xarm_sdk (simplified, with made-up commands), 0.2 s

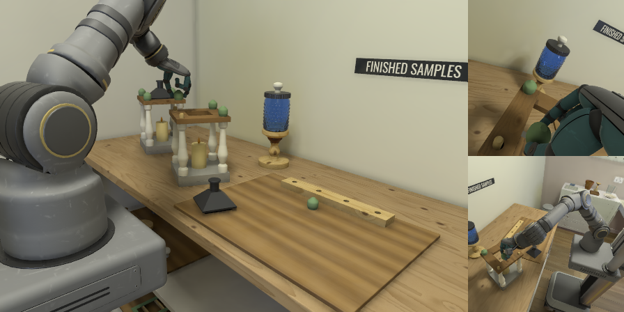R 495 374 1067, 17 27 -95, 85 -52 1, 12, tips 14 22 104, 13 56 105, 6 37 52. Base. Camera -38 -480 1199, 63 72 -30, 76 -65 2
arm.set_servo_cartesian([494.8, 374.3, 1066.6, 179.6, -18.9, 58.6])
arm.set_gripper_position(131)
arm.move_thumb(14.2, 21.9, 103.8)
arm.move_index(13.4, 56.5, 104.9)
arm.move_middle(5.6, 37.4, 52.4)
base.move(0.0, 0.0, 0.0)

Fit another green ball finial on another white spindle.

arm.set_servo_cartesian([494.5, 395.8, 1060.9, 179.7, -19.0, 60.1])
arm.set_gripper_position(0)
arm.move_thumb(15.0, 30.9, 101.7)
arm.move_index(14.4, 47.5, 102.6)
arm.move_middle(5.6, 37.4, 52.3)
base.move(0.0, 0.1, 0.0)
